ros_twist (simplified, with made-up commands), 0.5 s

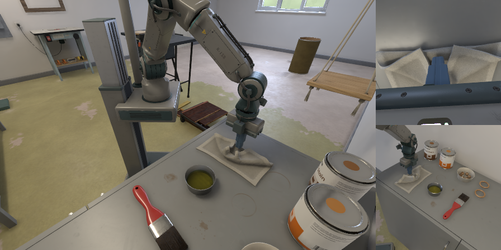R 429 -378 35, 0 0 -100, 74 -68 0, 0. Camera 263 -846 460, -4 81 -59, 100 4 -1

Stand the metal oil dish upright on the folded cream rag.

twist: {linear: {x: -0.027, y: -0.028, z: -0.011}, angular: {x: 0.00, y: 0.00, z: 0.00}}
gripper: {position: 0.000}
